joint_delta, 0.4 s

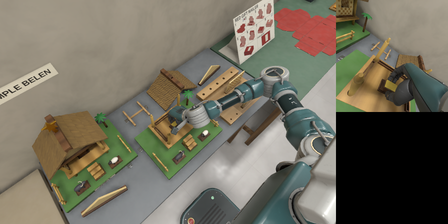R joints 68 47 -92 119 30 -74 86, 507 -89 98, 2 3 -100, 100 -6 2, 26, tips 14 26 124, 24 66 126, 6 68 125, -9 40 62, -20 38 55. Torso joints 741. Base. Camera 213 198 897, 39 -33 -86, -67 -74 -2

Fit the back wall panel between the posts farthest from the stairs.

R563522517540573468481513t501494500i500507500m500506500r500500502l500501503 B500500500
